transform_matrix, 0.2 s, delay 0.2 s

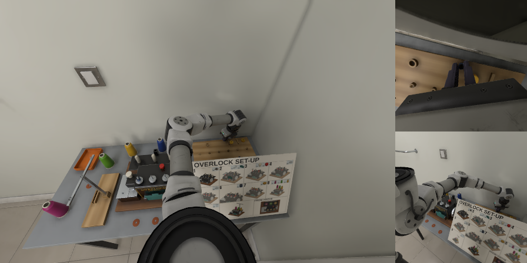R 838 -190 33, 21 13 -97, 52 -85 0, 14. Base. Camera 250 -1 715, 69 -1 -72, -1 -100 0
matrix: 0.826 0.524 0.206 0.838 0.508 -0.852 0.130 -0.190 0.243 -0.003 -0.970 0.033; gripper: 0.014
base: 0.000 0.000 0.000

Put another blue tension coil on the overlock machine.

matrix: 0.826 0.525 0.205 0.836 0.508 -0.851 0.130 -0.187 0.243 -0.003 -0.970 0.051; gripper: 0.000
